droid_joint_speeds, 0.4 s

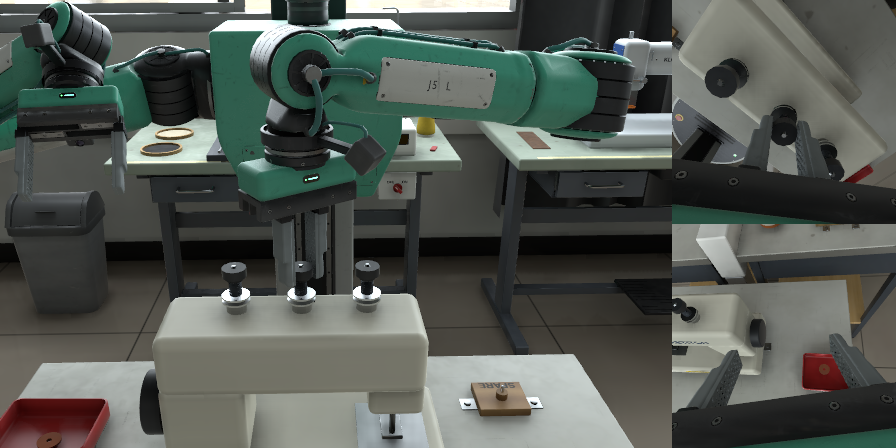R joints 67 63 -39 138 -114 93 53, 511 -270 340, 70 12 -70, 17 -99 0, 90. L joints 98 14 -84 83 96 -99 -77, 610 -7 278, 0 0 -100, 55 -84 0, 23. Torso joints 574. Base. Camera 1195 15 576, -92 2 -39, 3 100 0

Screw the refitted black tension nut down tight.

[0.00, 0.00, 0.00, 0.00, 0.00, 0.00, 0.00, 0.18, -0.03, 0.00, 0.05, 0.00, -0.03, -0.04, -1.67, 0.89, 0.000, 0.000, 0.000, 0.000]
